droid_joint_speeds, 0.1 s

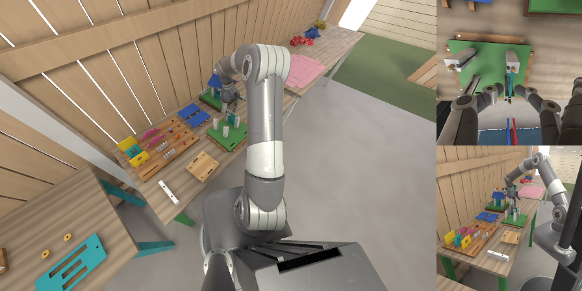R joints 11 43 13 82 -42 75 43, 664 -79 142, -12 -17 -98, 58 -81 8, 21, tips 0 -23 176, 30 124 157, 0 21 177, -30 125 157. Torso joints 798. Base. Camera 8 142 813, 53 -11 -84, -20 -98 0

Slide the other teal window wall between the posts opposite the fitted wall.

[-0.01, -0.25, 0.36, 0.26, -0.07, 0.02, -0.14, 0.85, 0.000, 0.000, 0.000, 0.000, 0.000, 0.000, 0.000, 0.000, 0.000, 0.000, 0.000, 0.000, -0.002, 0.000, 0.000, 0.00]
